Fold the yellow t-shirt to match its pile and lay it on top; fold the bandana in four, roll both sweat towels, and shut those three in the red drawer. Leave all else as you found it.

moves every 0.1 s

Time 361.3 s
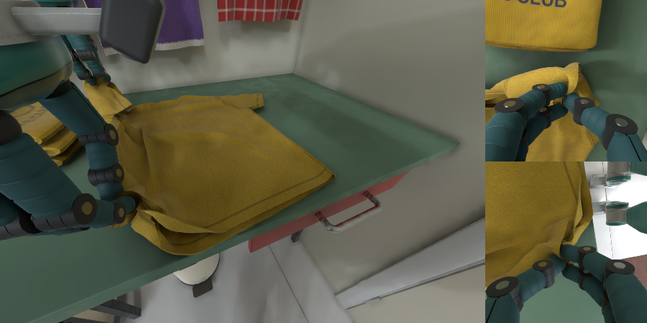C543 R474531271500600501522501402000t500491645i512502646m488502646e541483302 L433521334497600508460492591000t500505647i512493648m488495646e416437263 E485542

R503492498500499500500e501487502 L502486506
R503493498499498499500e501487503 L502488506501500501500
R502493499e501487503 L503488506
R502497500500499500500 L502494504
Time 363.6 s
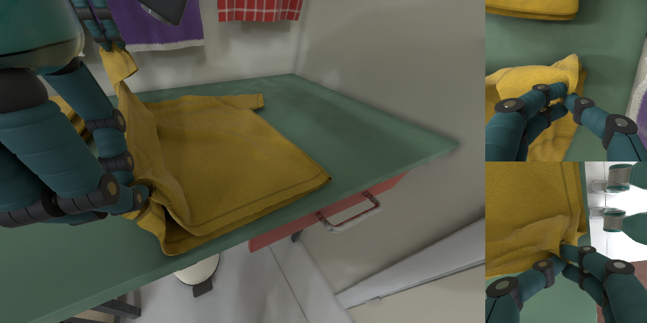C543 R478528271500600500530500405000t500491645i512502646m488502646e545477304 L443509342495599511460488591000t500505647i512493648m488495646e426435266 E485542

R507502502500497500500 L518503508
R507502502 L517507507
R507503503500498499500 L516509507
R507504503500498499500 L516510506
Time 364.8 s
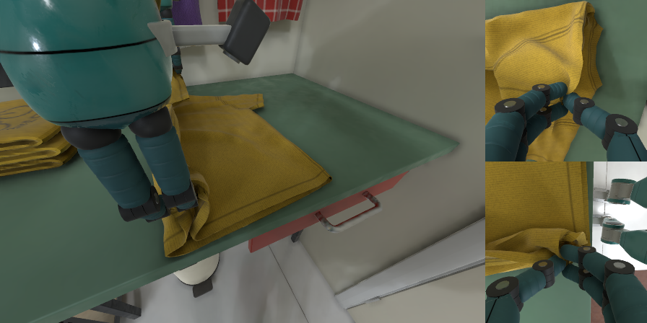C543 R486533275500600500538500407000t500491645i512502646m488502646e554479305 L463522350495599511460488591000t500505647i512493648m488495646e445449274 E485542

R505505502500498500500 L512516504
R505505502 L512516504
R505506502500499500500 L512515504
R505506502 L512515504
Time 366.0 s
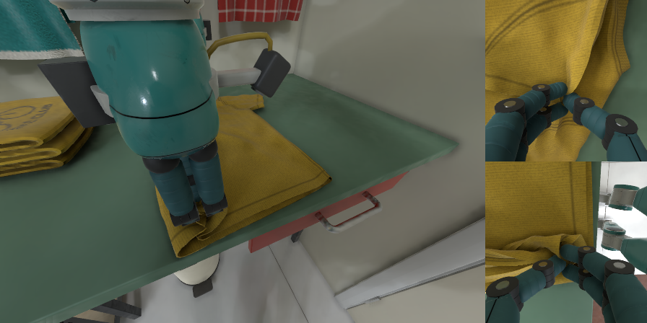C543 R491539277500600500540500408000t500491645i512502646m488502646e559482305 L474536354496599511460488591000t500505647i512493648m488495646e466472274 E485542

hold
hold
hold
R499499500 L497498501500500501500e480481506
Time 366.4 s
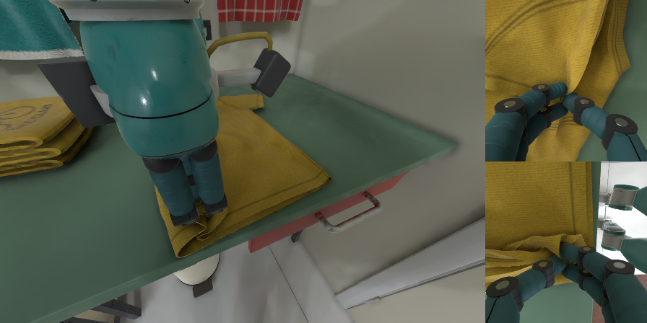C543 R491539277500600500540500408000t500491645i512502646m488502646e559482305 L474536354495599511460488591000t500505647i512493648m488495646e467473274 E485542

R499498499 L495495498501500501500e462463508
R499498499 L493493494
R498497500 L493492493
R498498499 L491494492500501500500
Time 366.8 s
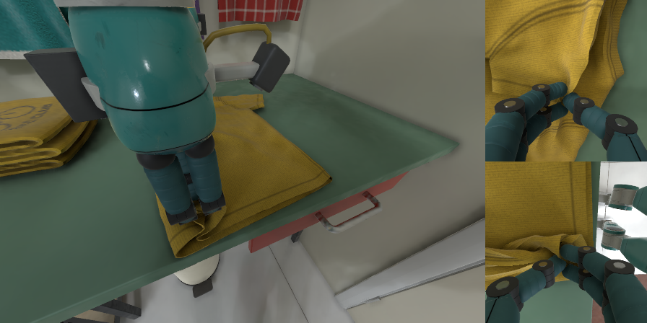C543 R490538277500600500540500408000t500491645i512502646m488502646e559482305 L471533352495599512460487591000t500505647i512493648m488495646e453459276 E485542

R496497498 L487490491501501501500
R494497498 L484488491
R494497497 L483489491501500500500
R494498497 L483489492
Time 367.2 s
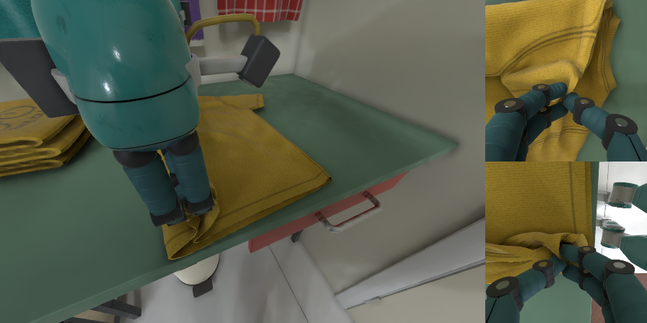C543 R488537276500600500540500408000t500491645i512502646m488502646e556481305 L465529348494599513460485591000t500505647i512493648m488495646e443449274 E485542

R493498498 L483488493
R493499497 L482488494
R492499496 L482488495
R491499496501501500500 L482488495
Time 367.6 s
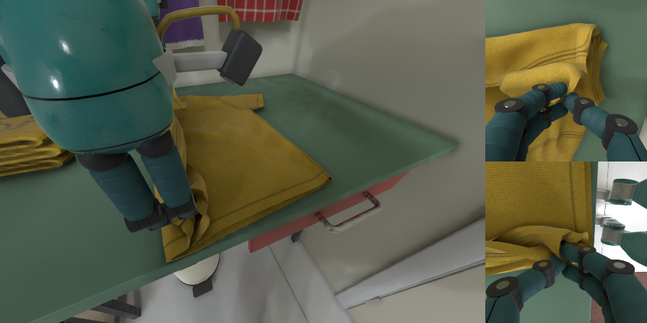C543 R485536274500600500540500408000t500491645i512502646m488502646e553481305 L457524345494599514460485591000t500505647i512493648m488495646e435443271 E485542

R491499496 L482487495
R490499496500501500500 L482487495
R490499496 L482489495
R489499495500501500500 L482490496499500500500
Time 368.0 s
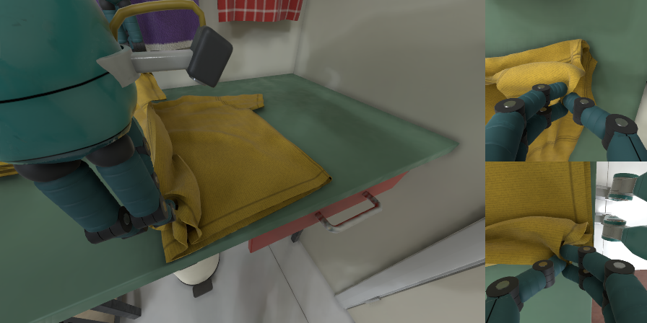C543 R481536272500600500539500408000t500491645i512502646m488502646e548481304 L449519343494599514460485591000t500505647i512493648m488495646e429438268 E485542

R488499495 L481489496
R486500494500501500500 L480491495
R484500493 L480495494
R483502493500502501500 L480499494499500500500
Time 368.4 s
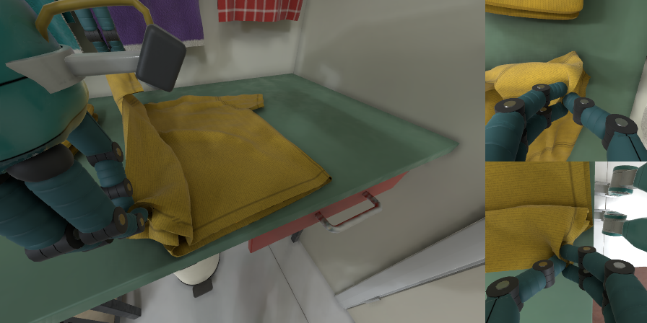C543 R474535270500600500537500407000t500491645i512502646m488502646e541481302 L441515340494599513460486591000t500505647i512493648m488495646e423436265 E485542

R482505492 L480501494
R482508492500502500500 L482505494499500500500
R482509493500502500500 L485509495499500500500
R488507495 L491508496
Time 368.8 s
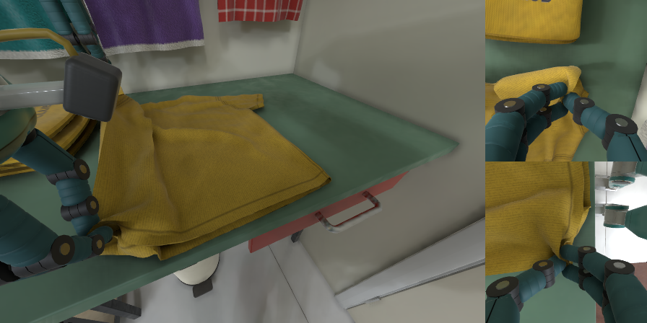C543 R467539266500600500534500406000t500491645i512502646m488502646e533482299 L433517337495599511460487591000t500505647i512493648m488495646e417436263 E485542

L497504498
R500501499
hold
R500500500
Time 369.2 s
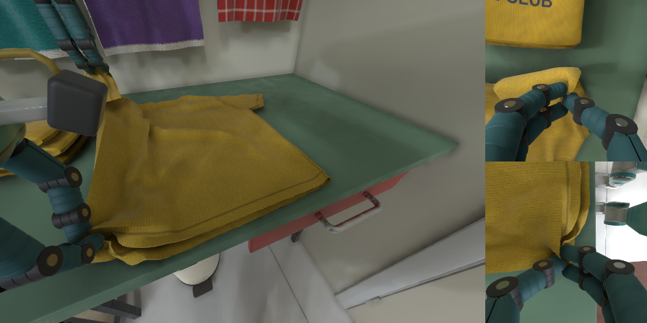C543 R465539266500600500534500406000t500491645i512502646m488502646e532483298 L432518337494599511460488591000t500505647i512493648m488495646e417436263 E485542

Rt500520489
hold
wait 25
R504497502499500501500 L506495503
R509494504499499502500 L512490506e512494503
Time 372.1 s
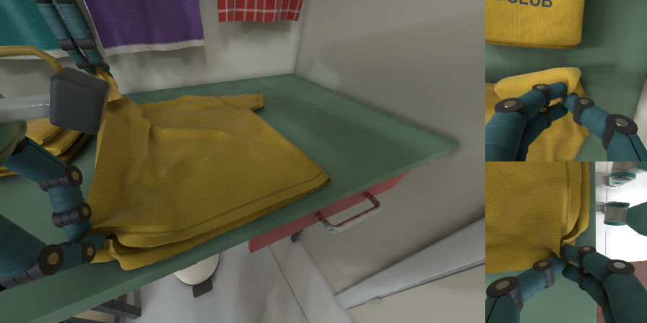C543 R466539266499600500534500406000t500491645i512502646m488502646e534483299 L433517337494599511460488591000t500505647i512493648m488495646e418436263 E485542

R511493504499498503500 L517490507501500500500e514494504
R511494504499498503500 L518493507
R510495505499499503500 L518496507501500500500
R510497504498499503500 L518499507
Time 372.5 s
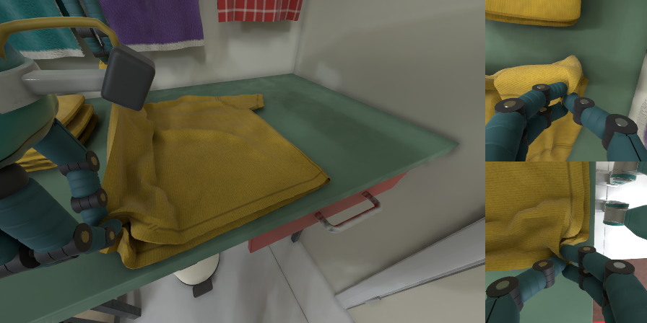C543 R471536268495600498536500407000t500491645i512502646m488502646e541482302 L441514341494599512460487591000t500505647i512493648m488495646e423435265 E485542

R509498504498498503500 L518502507501500501500
R509499504498498503500 L518505507
R508500503499499503500 L518507507
R508500503499499503500 L518508507
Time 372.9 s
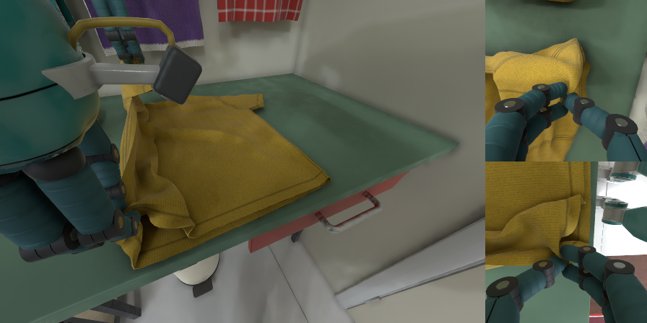C543 R474536270490599496539500408000t500491645i512502646m488502646e547483303 L449516344493599513460485590000t500505647i512493648m488495646e430438268 E485542

R507499503499499503500 L517508506501500500500
R507499503499499503500 L517508506
R507500503499499503500 L516509506
R508501503498499503500 L516511505
